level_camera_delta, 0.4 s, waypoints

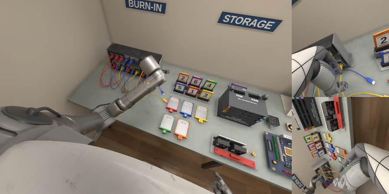R 275 548 9, -43 -32 85, 22 87 44, 9, tips 16 33 135, 16 68 135, 7 47 80, -11 44 71. L 62 580 553, 10 100 1, -9 2 -100, 11, tips 15 -32 134, 17 -70 135, 7 -47 80, -11 -43 71. Base. Head 22 55. Camera 747, 0 82 57, 100 0 0

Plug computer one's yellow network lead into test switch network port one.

R500500500500500500501t500500499i500500500m500500499r500500500 L548525463498535498499t500500500i500500500m500500500r500500500 B500500500
